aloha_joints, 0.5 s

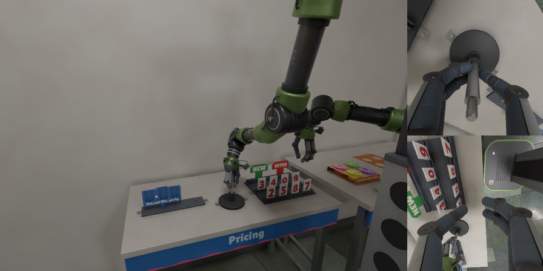R joints -56 -11 110 -31 -74 -127, 327 40 993, 0 0 -100, -100 -9 0, 23, tips 0 -21 145, 12 19 147, -12 19 147. L joints 7 8 63 -32 -95 -51, 432 324 835, 1 0 -100, -67 75 -1, 10, tips 0 14 144, 12 -13 146, -12 -13 146. Torso joints 833. Base. Camera -411 598 1337, 95 -16 -27, -18 -98 -3
[0.127, 0.134, 1.100, -0.558, -1.652, -0.891, 0.08, 0.000, 0.014, 0.144, 0.012, -0.013, 0.146, -0.012, -0.013, 0.146, -0.971, -0.196, 1.926, -0.546, -1.284, -2.219, 0.18, 0.000, -0.021, 0.145, 0.012, 0.019, 0.147, -0.012, 0.019, 0.147, 0.833, 0.000, 0.000, 0.000]

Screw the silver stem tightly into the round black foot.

[0.312, 0.244, 0.954, 0.125, -1.882, 0.182, 0.08, 0.000, 0.014, 0.144, 0.012, -0.013, 0.145, -0.012, -0.013, 0.146, -0.972, -0.196, 1.927, -0.547, -1.284, -2.218, 0.19, 0.000, -0.021, 0.145, 0.012, 0.020, 0.147, -0.012, 0.020, 0.147, 0.833, 0.000, 0.000, 0.000]
